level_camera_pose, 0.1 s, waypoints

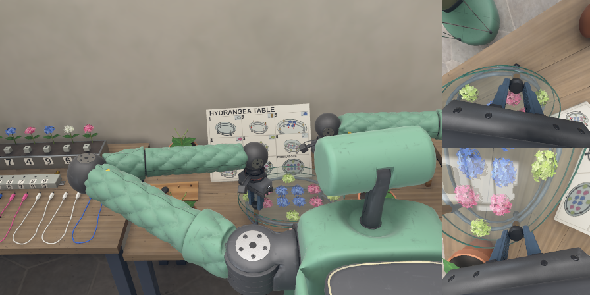R 303 1031 1210, 0 100 0, -42 0 91, 28. L 46 1031 1065, 1 100 0, -71 0 70, 28. Camera 1168, -4 59 81, 100 7 0
R576758552500600500458500591028 L512758516501600500429500570028

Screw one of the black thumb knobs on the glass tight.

R576758553500600500465500594038 L511758516500600500435500576036
